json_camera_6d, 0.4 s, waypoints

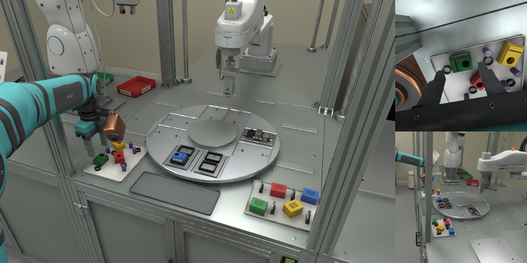R -338 55 992, 0 84 54, 37 -50 78, 58. Base. Camera 647, 0 -84 -54
{"arm": {"position": [-0.338, 0.055, 0.992], "rotation": [-0.927, -0.200, 0.316, 0.374, -0.504, 0.778], "gripper": 0.058}, "base": [0.000, 0.000, 0.000]}

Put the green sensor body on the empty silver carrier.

{"arm": {"position": [-0.337, 0.087, 1.013], "rotation": [-0.927, -0.201, 0.316, 0.374, -0.504, 0.779], "gripper": 0.058}, "base": [0.000, 0.000, 0.000]}
